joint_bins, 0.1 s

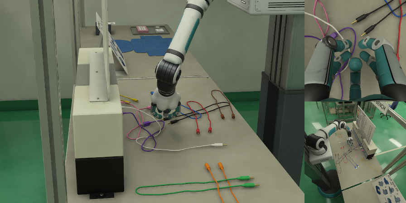R joints -45 89 52 -23 68 -62, 501 317 66, -5 -56 -83, -53 72 -45, 26, tips 0 -25 147, 23 -8 147, 9 13 147, 13 -17 93, -16 -5 147. Torso joints 970. Base. Camera 747 1906 716, -12 -93 -35, -99 12 0

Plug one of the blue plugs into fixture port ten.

129 128 130 127 126 128 41 128 128 128 128 128 128 128 128 128 128 128 128 128 128 128 128 128 128 128
